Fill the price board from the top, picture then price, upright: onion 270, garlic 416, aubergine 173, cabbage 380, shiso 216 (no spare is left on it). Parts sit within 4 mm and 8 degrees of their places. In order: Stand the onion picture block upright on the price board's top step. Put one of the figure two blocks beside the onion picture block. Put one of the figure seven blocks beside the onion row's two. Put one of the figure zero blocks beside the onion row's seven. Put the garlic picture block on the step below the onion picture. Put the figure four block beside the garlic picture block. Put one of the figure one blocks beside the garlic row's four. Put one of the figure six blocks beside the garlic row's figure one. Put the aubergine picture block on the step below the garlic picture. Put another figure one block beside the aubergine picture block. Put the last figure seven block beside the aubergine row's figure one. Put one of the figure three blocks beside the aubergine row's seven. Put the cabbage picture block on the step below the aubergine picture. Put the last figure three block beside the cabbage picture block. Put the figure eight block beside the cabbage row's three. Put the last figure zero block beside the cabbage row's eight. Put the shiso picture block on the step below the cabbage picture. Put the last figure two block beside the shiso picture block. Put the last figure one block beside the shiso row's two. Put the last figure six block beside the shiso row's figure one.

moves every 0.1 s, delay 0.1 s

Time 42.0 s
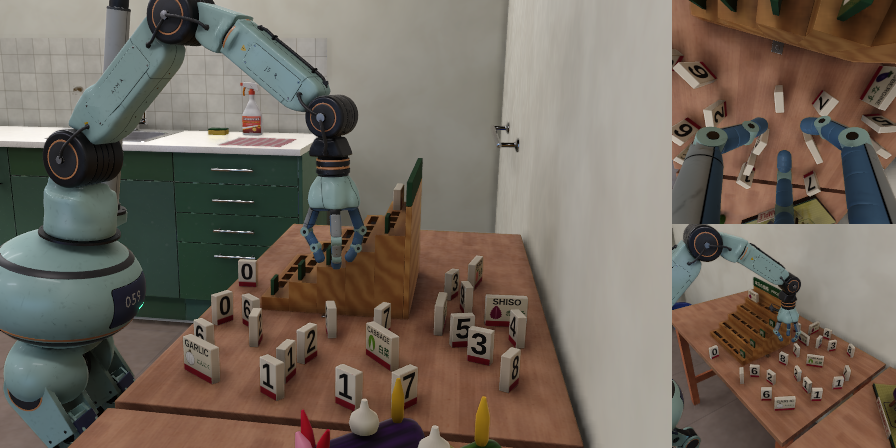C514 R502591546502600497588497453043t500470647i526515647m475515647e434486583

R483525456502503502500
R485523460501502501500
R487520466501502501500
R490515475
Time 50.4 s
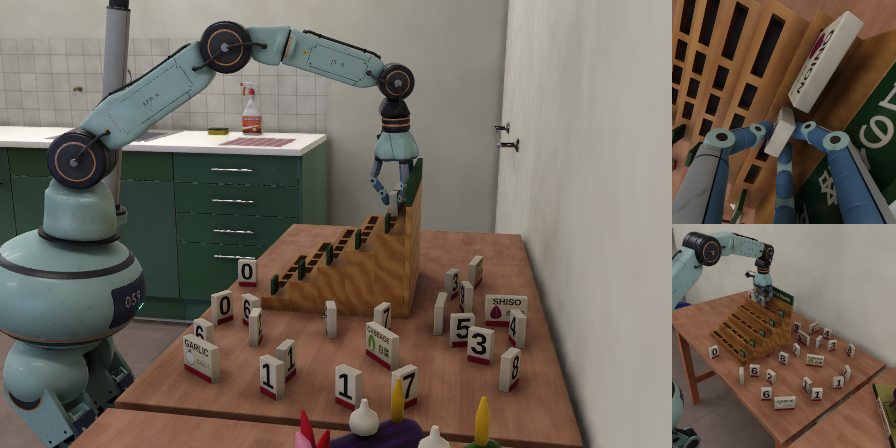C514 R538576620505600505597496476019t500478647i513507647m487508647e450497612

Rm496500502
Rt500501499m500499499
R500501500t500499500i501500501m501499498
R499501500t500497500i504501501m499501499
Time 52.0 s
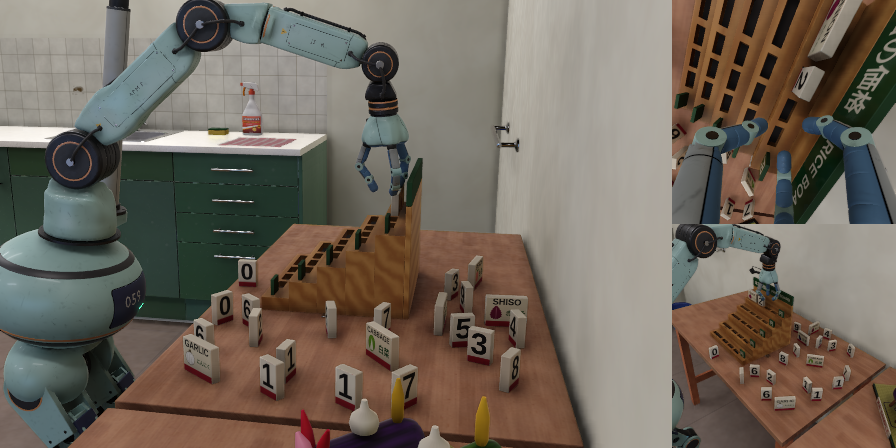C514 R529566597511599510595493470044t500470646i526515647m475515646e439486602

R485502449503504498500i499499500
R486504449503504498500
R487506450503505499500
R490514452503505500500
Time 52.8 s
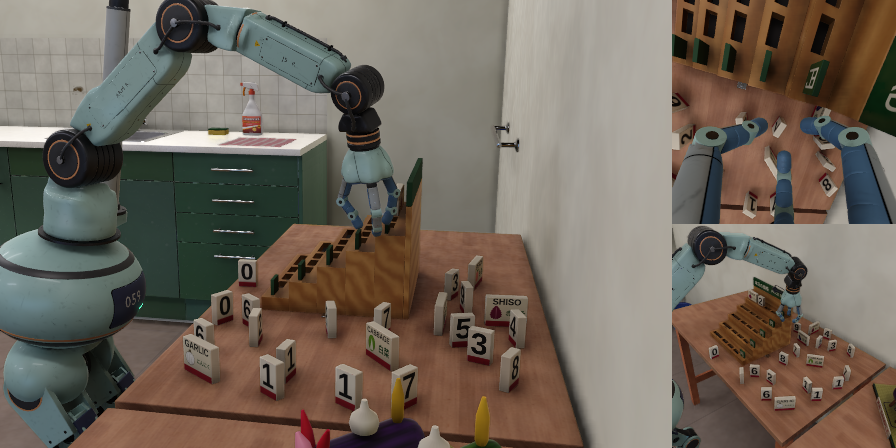C514 R522581561513598516590495457043t500470646i526515646m475515646e440491584

R510545478501504503500
R510543481501504502500
R509537484500503502500
R506527488500502501500
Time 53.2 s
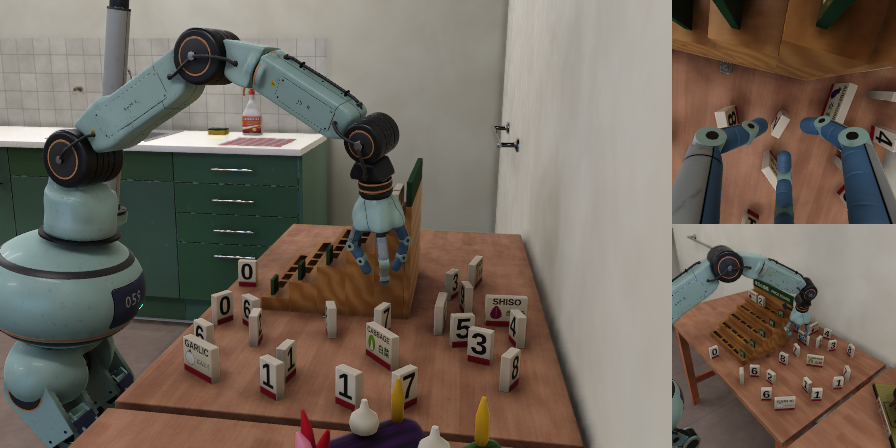C514 R526599552509598517588500453043t500470646i526515646m475515646e448505577

R504518492500502501500
R502508496
hold
R500500501
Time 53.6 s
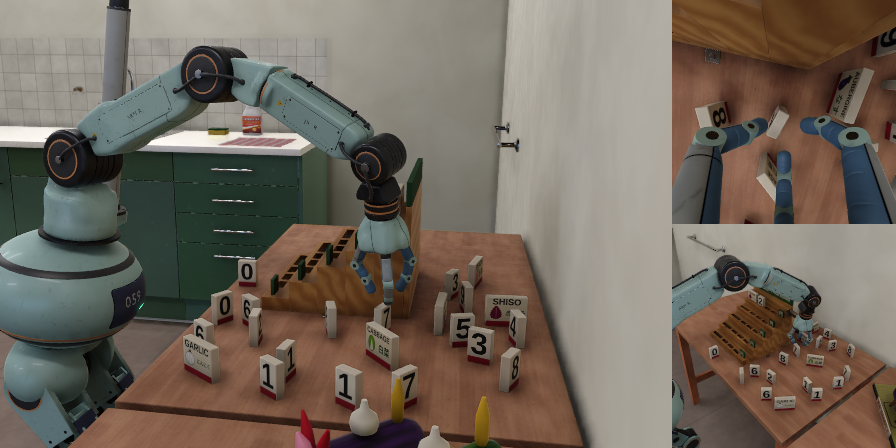C514 R527604550509598517587501451043t500470646i526515646m475515646e450510575

hold
hold
hold
R500507500
R499515500499499500500
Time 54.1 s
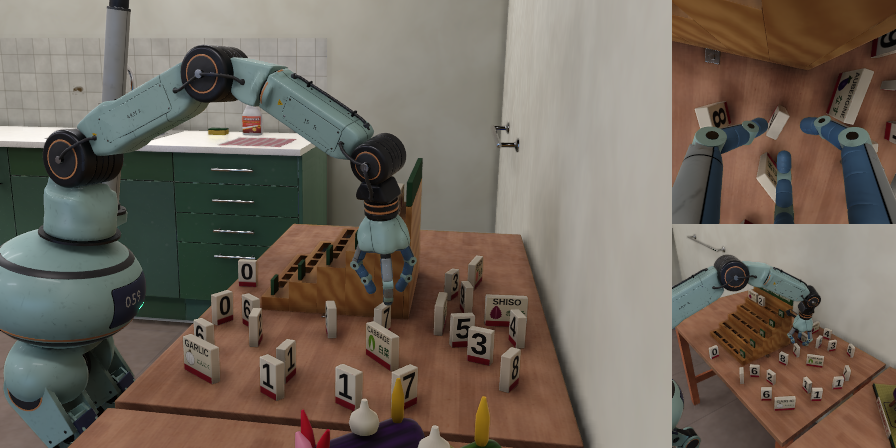C514 R527604550509598517587501451043t500470646i526515646m475515646e450510575

R499521500
R500521501
R500518501500500499500
R500514500
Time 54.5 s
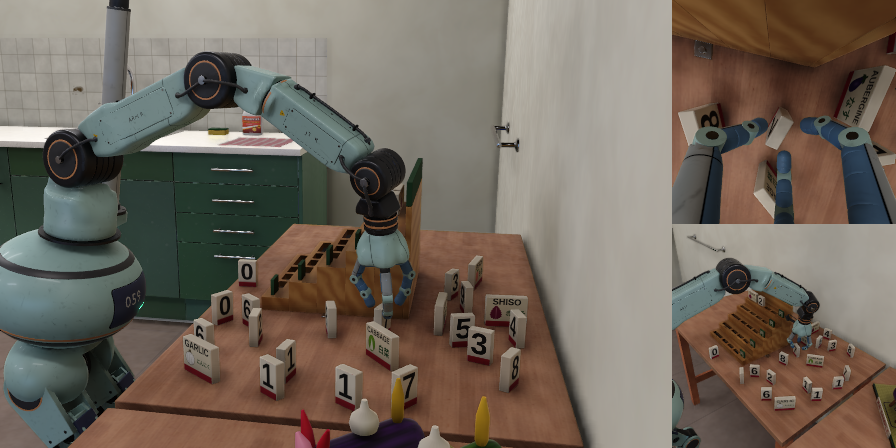C514 R527612550509598517588500452043t500470646i526515646m475515646e452514575

hold
R500502500
hold
hold
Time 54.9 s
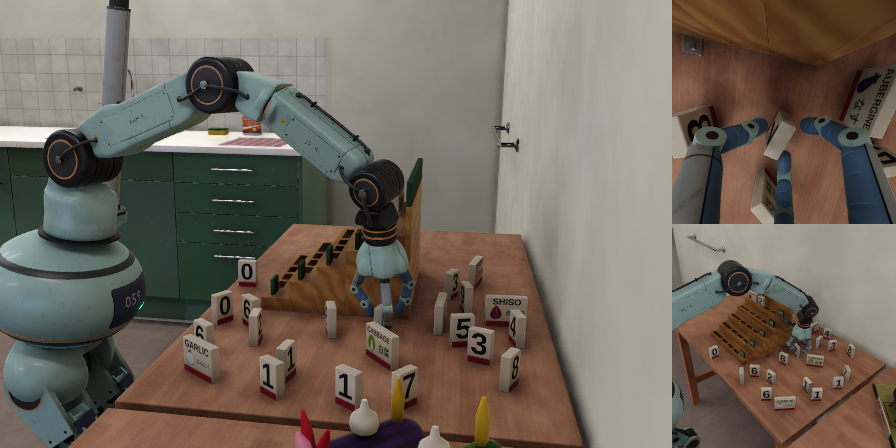C514 R527615550509598517588500452043t500470646i526515646m475515646e452515574

Rt500509500i491495500m508495500
Ri492496501m507496501
Rt500507500i492495501m507495501
Ri493496500m508495500
hold
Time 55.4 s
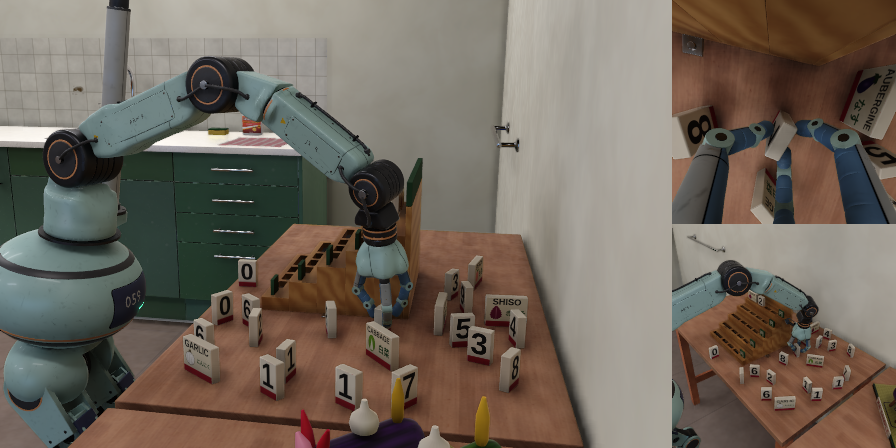C514 R527615550509598517588500452025t500479647i517510648m482510647e452515574

hold
Ri495497498m506497498
Rt500502500i493496497m508496498
Rt500504500i493495497m509495497
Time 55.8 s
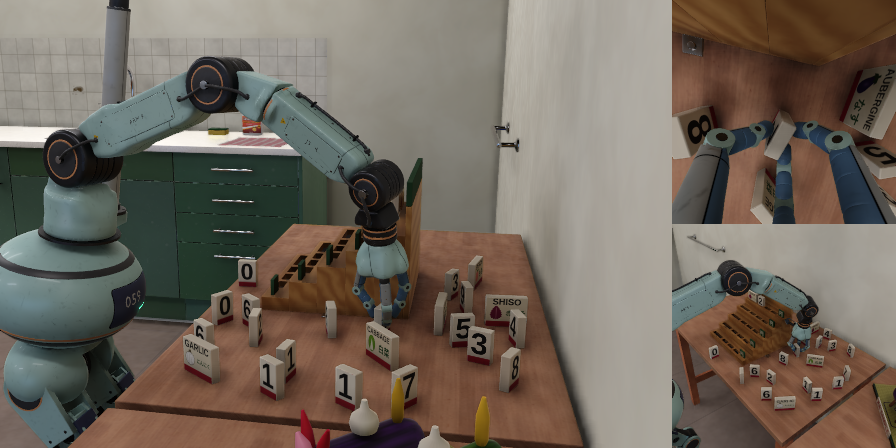C514 R527615550509598517588500452020t500478647i514508647m486509647e452515574

Rt500505499i494496497m508495496
Rt500507498i497498498m505495496
Rt500508497i499499499m503495496
R500499500
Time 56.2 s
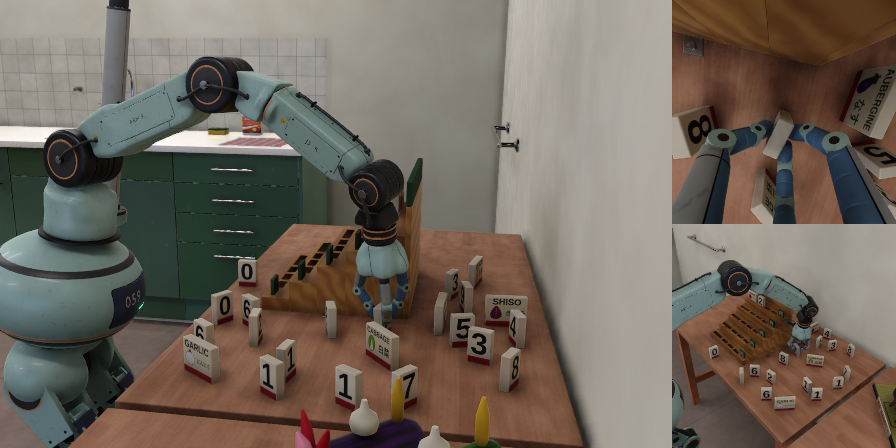C514 R527615550509598517588500452016t500478648i511507646m489508646e452515574

R500492500
R500483500
R499471503
R498460506501498499500
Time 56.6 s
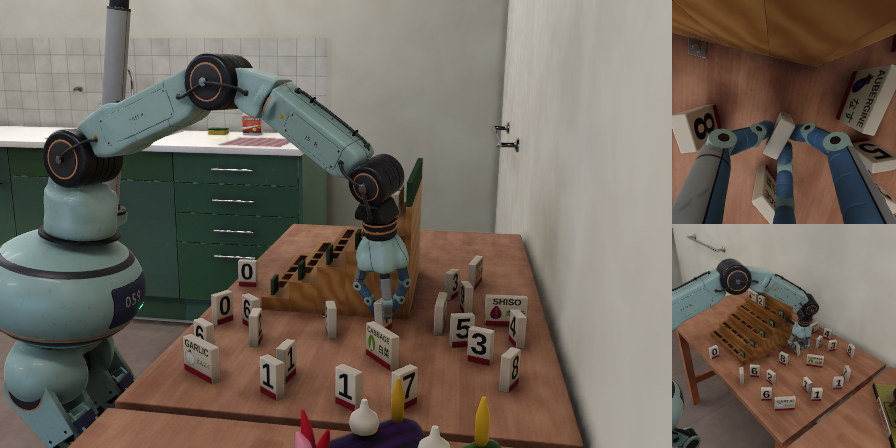C514 R527610550509598517588500452016t500479647i511507646m488508645e450510575

R497453510501497498500
R496451513501497497500
R496450515502497497500
R496450515502496497500
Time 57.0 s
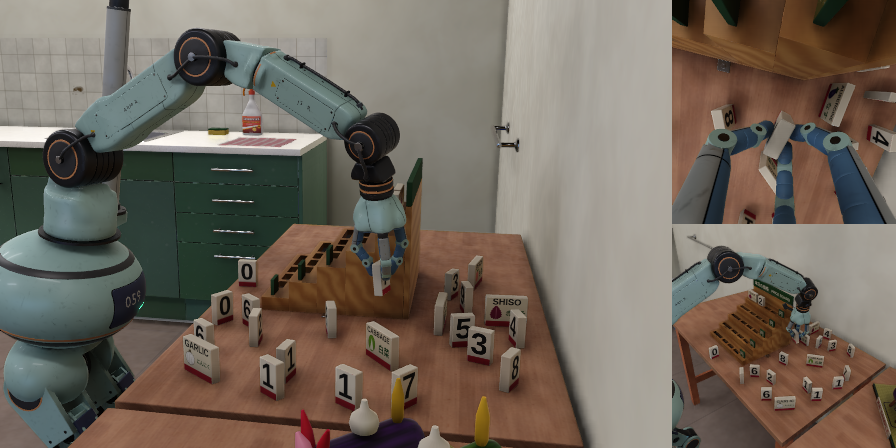C514 R526590555512598518590497456016t500479647i511507646m488508645e444498580

R497451516502496497500
R498452518502496498500
R500455523502495498500
R503462529501495497500
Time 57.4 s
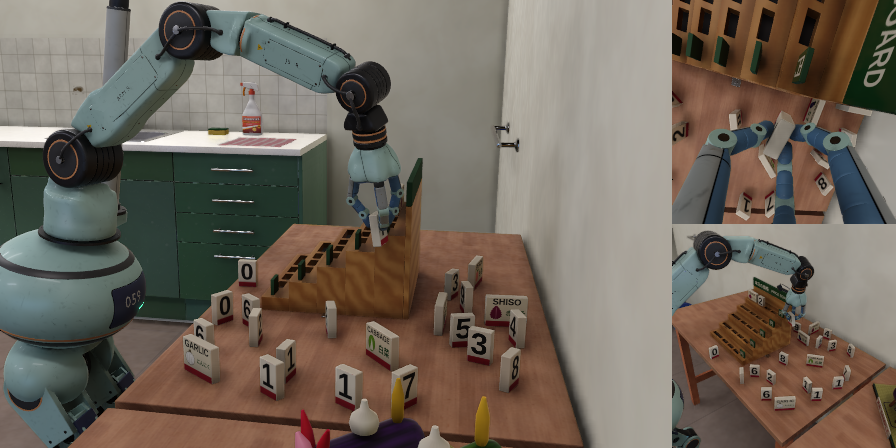C514 R525568563515596521592494461016t500479647i511507646m488508645e437488585

R507474537501495498500
R509485544502495498500
R511495549502495498500
R511502549501495499500
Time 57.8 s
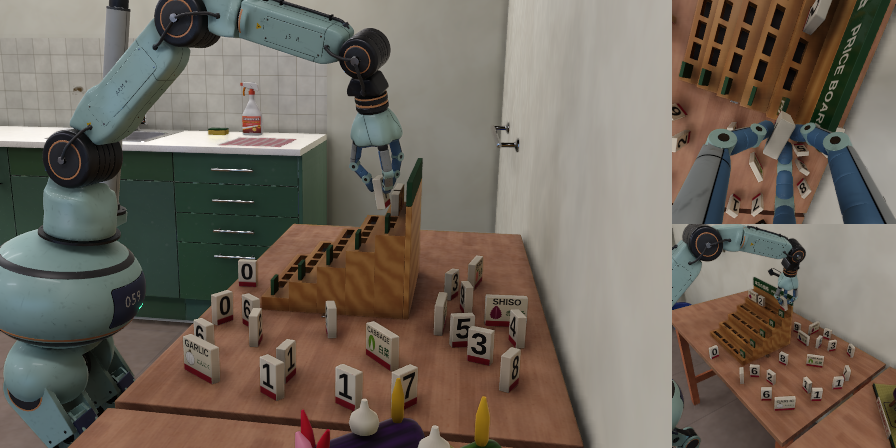C514 R528558580517595524594491468016t500479647i511508646m488508645e436485592

R512508549501494500500
R513511546501495500500
R512514539501496500500
R510516529501497499500
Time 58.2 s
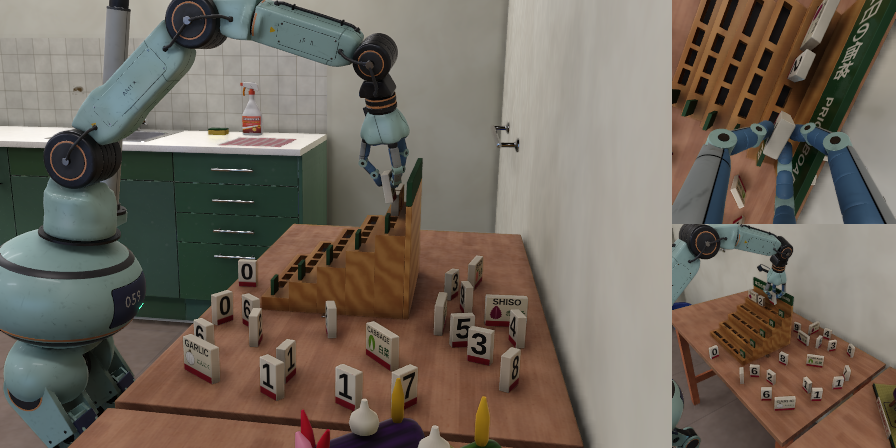C514 R533562601515595526596491475016t500479647i511508646m488508645e440487599

R506516516501498499500
R502515506
R500509500
hold
